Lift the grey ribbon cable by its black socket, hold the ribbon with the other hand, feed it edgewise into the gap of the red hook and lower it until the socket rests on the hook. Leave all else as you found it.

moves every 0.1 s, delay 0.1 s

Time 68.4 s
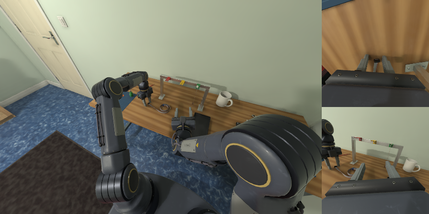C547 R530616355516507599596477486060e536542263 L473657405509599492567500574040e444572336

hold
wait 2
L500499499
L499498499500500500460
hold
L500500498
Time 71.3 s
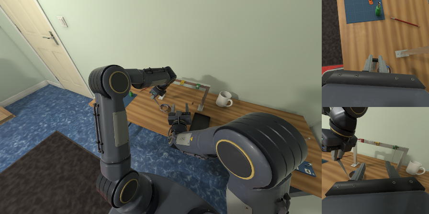C547 R524615365516507599596477486060e532546268 L487625392457585532560500580016e464547315

R479498533 L516463496510497515500
R479499529 L516465498509497513500
R479500525 L515467501509497512500
R478502519 L514471506507498511500
R478503515 L514474509506499509500
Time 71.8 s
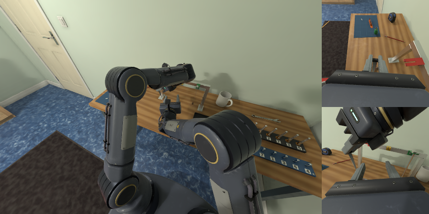C547 R513614382516507598596477486060e526553275 L495606392437565542555500583016e477547313

R481504510 L511480511504499507500
R485504506 L509485510503499505500
R490503504 L506491507
R494502502 L504495504502500501500
hold
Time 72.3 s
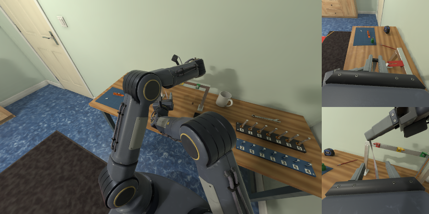C547 R505616387516507599596477486060e521557277 L500597398430557544554500584016e484551315

L501500499
R500500498
hold
hold
R501500501
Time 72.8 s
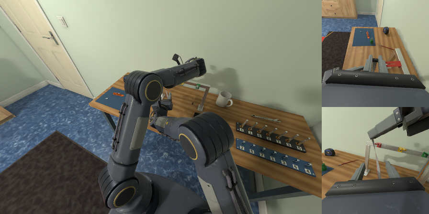C547 R505616387516507599596477486060e521557277 L500597398430556545554500584016e484551315

R502501505
R503501510
R504501514
R504502516
R503502515500500500465
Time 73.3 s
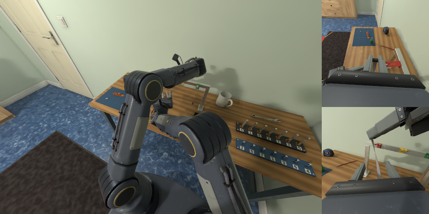C547 R506617393516507599596477486060e521560281 L500597398430556545554500584016e484551315

R503501511
R503501507
R501500502
hold
hold
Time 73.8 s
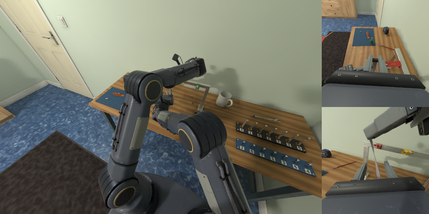C547 R507617397516507599596477486038e522562283 L500597398430556545554500584016e484551315

R500500498500500500469
L500500498
hold
hold
hold
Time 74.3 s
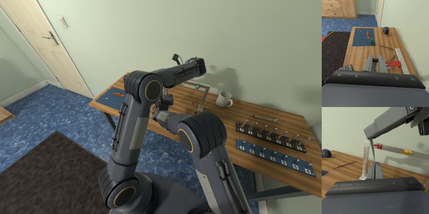C547 R507617397516507598596476486001e522562282 L500597398430556545554500584016e484551315

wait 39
R501500499 L500500499
R501500500
R502501501 L501501501
R502501502 L502501502
R503501503 L502501503
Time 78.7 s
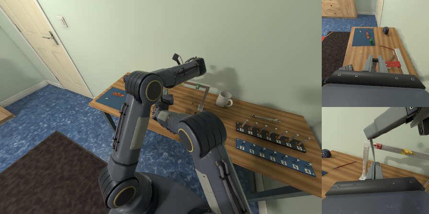C547 R507617398516507598596476486001e522563283 L501597399430556544554500584016e485552316

R503501504 L502500503
R503501504 L503501503
R503501503 L503501502
R503500503 L502501502
R503500503 L502500503
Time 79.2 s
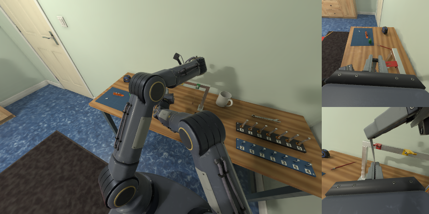C547 R509617401516507598596476486001e523564285 L502597402430556544554500584016e487554317

R503501503 L502501503
R503501503 L502501503
R503500504 L502500503
R503500504 L502500503
R503501503 L502501502
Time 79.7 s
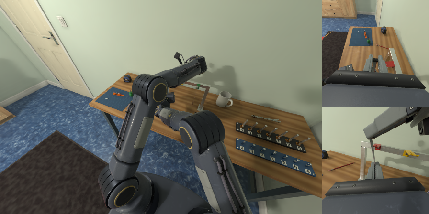C547 R510617404516507598596477486001e523565286 L503597405430556544554500584016e489556319

R503501503 L502501503
R502500503 L502500503
R502500503 L502500503
R503500503 L502500502
R503500504 L502500502
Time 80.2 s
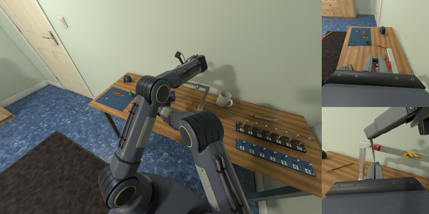C547 R511618407516507598596476486001e524567287 L505598407430556544554500584016e491559321

R503500504 L502500503
R503500503 L502501503
R503500503 L501501502
R503500503 L501500502
R502501503 L502501502
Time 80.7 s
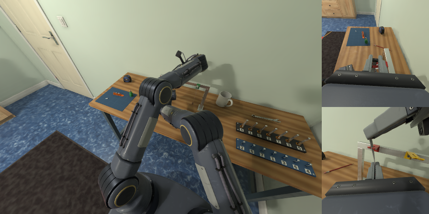C547 R512617409516507598596476486001e524568289 L506597410430556544554500584016e493562322

R502502502 L502503501500500501500
R502503501 L501504499
R503504500 L501504498
R502505499 L501505498
R502505499 L501506499
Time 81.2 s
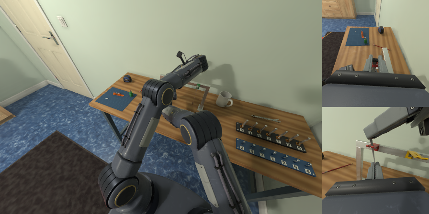C547 R513619411516507599596476486001e525570290 L507599411430556544554500584016e495564323

R502506499 L501506499
R503506499 L501506498
R502505499 L500506498
R502505499 L500506498
R501505499 L500505498
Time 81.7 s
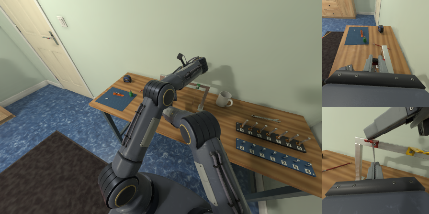C547 R514622411516507599596476486001e525571291 L507602412430556544554500584016e495565324

R500499498 L499501497
R500498498
hold
hold
hold
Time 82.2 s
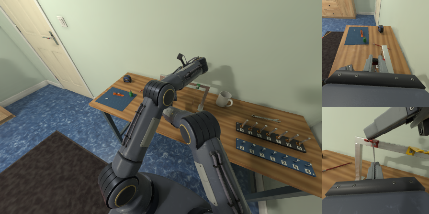C547 R514622411516507598596476486001e525571291 L507602412430556544554500584016e495565324

hold
L499501497500500500512
R501500499
hold
hold
L499500497
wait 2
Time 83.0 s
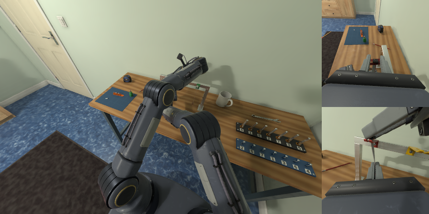C547 R514622411516507598596476486001e525571291 L508602412430556545554500584027e495565324

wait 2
L499500497
R500501498500500500540 L499498496
R500501498500500500540 L500495496
R501501498500500500540 L502492495
R501501498501500500540 L503488494
R501500498501500500540 L503485492
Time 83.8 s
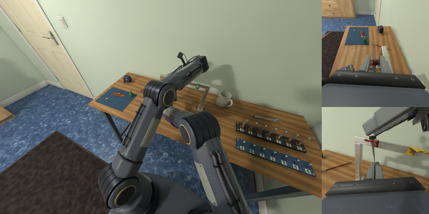C547 R514622411516507598596476486001e525571291 L508599411430556544554500584028e496565323

R500500498500500500540 L502483489
R500499497500500500540 L501483487
R500500494500500500533 L499485485
R499500489 L497487483
R498498482 L495488480
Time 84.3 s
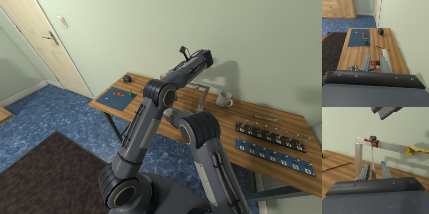C547 R514622410516507599596477486044e524570290 L509590406430556545554500584028e495560319

R496496475 L494489479
R495494469 L494491480
R496492465 L494492482
R495491465 L496494486
R496492467 L498496490
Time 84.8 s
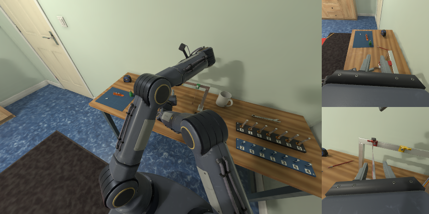C547 R512619396516507599596476486044e524560281 L506585398430556545554500584028e490552314

R497495475
R498497484
R499499492
L499501497
hold
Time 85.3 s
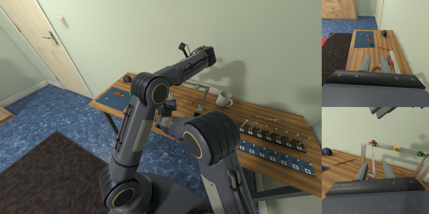C547 R511617387516507599596476486044e523556277 L506584396430556544554500584028e489552313

hold
R500500498
hold
hold
hold
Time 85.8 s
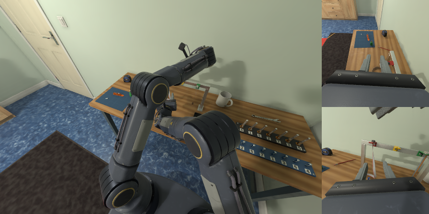C547 R510617386516507599596476486044e523556277 L506584396430556544554500584028e489552313

hold
hold
hold
hold
hold
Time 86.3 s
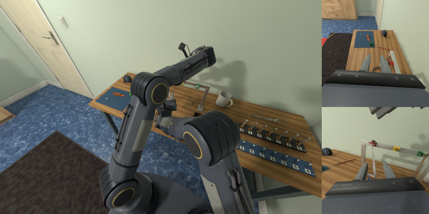C547 R510617386516507599596476486044e523556277 L506584396430556544554500584028e489552313

done
